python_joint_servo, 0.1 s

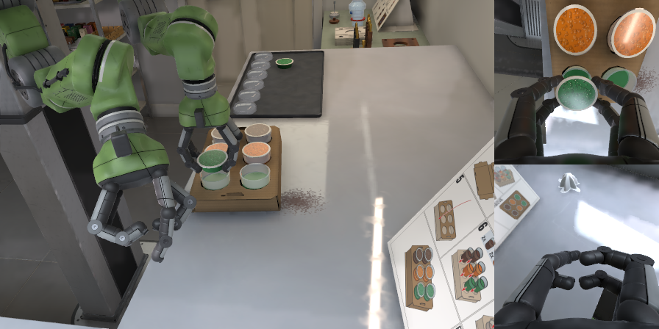R joints 36 -32 52 92 139 83 -91, 411 -529 180, 35 -61 -71, -87 -50 0, 0, tips 0 0 147, 18 11 108, -18 11 108, -18 -11 108. L joints -52 20 24 58 134 129 12, 391 -205 94, 0 0 -100, 100 10 0, 40, tips 18 29 146, 18 -27 146, -18 -27 146, -18 28 147. Torso joints 831. Base. Camera 618 -856 545, -20 80 -56, 98 17 -9
right.servo_j([0.634, -0.563, 0.910, 1.607, 2.419, 1.454, -1.583])
right.gripper.move(0.000)
right.move_thumb(0.000, 0.000, 0.147)
right.move_index(0.018, 0.011, 0.108)
right.move_middle(-0.018, 0.011, 0.108)
right.move_ring(-0.018, -0.011, 0.108)
left.servo_j([-0.914, 0.352, 0.421, 1.020, 2.335, 2.248, 0.205])
left.gripper.move(0.040)
left.move_thumb(0.018, 0.029, 0.146)
left.move_index(0.018, -0.027, 0.146)
left.move_middle(-0.018, -0.027, 0.146)
left.move_ring(-0.018, 0.028, 0.147)
torso.move(0.831)
base.move(0.000, 0.000, 0.000)

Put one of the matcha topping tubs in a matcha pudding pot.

right.move_index(0.018, 0.011, 0.109)
left.servo_j([-0.915, 0.362, 0.386, 1.013, 2.369, 2.195, 0.238])
left.move_index(0.018, -0.028, 0.146)
left.move_middle(-0.018, -0.028, 0.146)
left.move_ring(-0.018, 0.029, 0.147)
